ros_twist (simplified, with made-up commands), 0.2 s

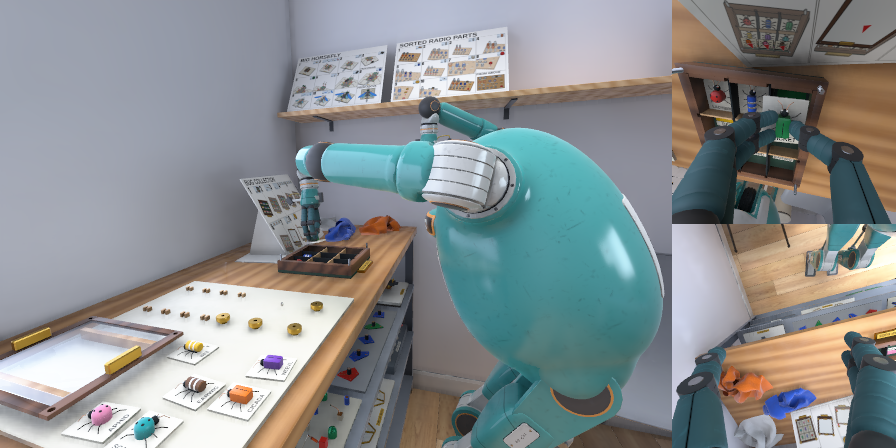R 291 -359 245, 0 0 -100, 0 100 0, 126, tips 0 -75 146, 12 74 147, -12 74 147. L 565 -36 79, -14 11 -98, 24 -96 -14, 12, tips 0 13 145, 12 -15 147, -12 -16 146. Base. Camera -43 822 299, 51 -84 -17, -86 -52 -3

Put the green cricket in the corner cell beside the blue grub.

right_twist: {linear: {x: 0.000, y: 0.000, z: 0.000}, angular: {x: 0.00, y: 0.00, z: 0.00}}
right_gripper: {position: 0.126}
right_thumb: {thumb_x: 0.000, thumb_y: 0.000, thumb_z: 0.000}
right_index: {index_x: 0.000, index_y: 0.000, index_z: 0.000}
right_middle: {middle_x: 0.000, middle_y: 0.000, middle_z: 0.000}
left_twist: {linear: {x: 0.002, y: -0.012, z: -0.038}, angular: {x: -0.03, y: 0.02, z: -0.07}}
left_gripper: {position: 0.000}
left_thumb: {thumb_x: 0.000, thumb_y: 0.000, thumb_z: 0.000}
left_index: {index_x: 0.000, index_y: 0.000, index_z: 0.000}
left_middle: {middle_x: 0.000, middle_y: 0.000, middle_z: 0.000}
cmd_vel: {linear: {x: 0.000, y: 0.000}, angular: {z: 0.00}}
